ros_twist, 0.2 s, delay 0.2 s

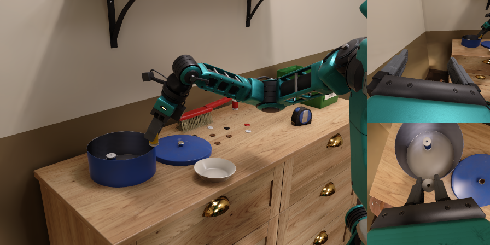R 540 -323 136, 46 -10 -88, -22 -98 0, 26. L 286 370 275, 88 -47 -7, -46 -84 -28, 94. Camera 388 637 557, 6 -93 -37, -100 -6 -1

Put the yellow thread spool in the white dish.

right_twist: {linear: {x: -0.235, y: -0.026, z: -0.013}, angular: {x: 0.00, y: -0.02, z: -0.15}}
right_gripper: {position: 0.000}
left_twist: {linear: {x: 0.000, y: 0.000, z: 0.000}, angular: {x: 0.00, y: 0.00, z: 0.00}}
left_gripper: {position: 0.094}
